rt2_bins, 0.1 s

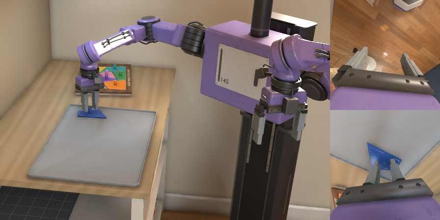R 352 -499 837, 0 0 -100, 98 -19 0, 32. L 465 348 1092, 0 0 -100, -87 50 0, 94. Camera 1514 922 1685, -67 -61 -42, -69 73 5

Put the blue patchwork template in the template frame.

0 128 128 126 128 128 128 169 128 128 128 128 128 128 0
